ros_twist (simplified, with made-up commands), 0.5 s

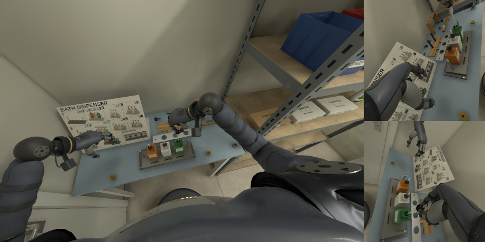R 405 -66 259, 2 2 -100, 50 87 2, 2, tips 16 34 124, 16 58 125, 7 45 63, -10 43 56, -22 42 51. L 411 275 216, 0 0 -100, -71 71 0, 62, tips 15 -8 125, 24 -85 125, 6 -85 125, -10 -40 66, -21 -39 60. Base. Camera 120 -17 739, 56 -13 -82, -23 -97 0

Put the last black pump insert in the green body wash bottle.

right_twist: {linear: {x: 0.001, y: -0.001, z: -0.125}, angular: {x: 0.00, y: 0.00, z: 0.00}}
right_gripper: {position: 0.000}
right_thumb: {thumb_x: 0.000, thumb_y: 0.000, thumb_z: 0.000}
right_index: {index_x: 0.000, index_y: 0.000, index_z: 0.000}
right_middle: {middle_x: 0.000, middle_y: 0.000, middle_z: 0.000}
right_ring: {ring_x: 0.000, ring_y: 0.000, ring_z: 0.000}
right_little: {little_x: 0.000, little_y: 0.000, little_z: 0.000}
left_twist: {linear: {x: 0.000, y: 0.000, z: 0.000}, angular: {x: 0.00, y: 0.00, z: 0.00}}
left_gripper: {position: 0.062}
left_thumb: {thumb_x: 0.000, thumb_y: 0.000, thumb_z: 0.000}
left_index: {index_x: 0.000, index_y: 0.000, index_z: 0.000}
left_middle: {middle_x: 0.000, middle_y: 0.000, middle_z: 0.000}
left_ring: {ring_x: 0.000, ring_y: 0.000, ring_z: 0.000}
left_little: {little_x: 0.000, little_y: 0.000, little_z: 0.000}
cmd_vel: {linear: {x: 0.000, y: 0.000}, angular: {z: 0.000}}
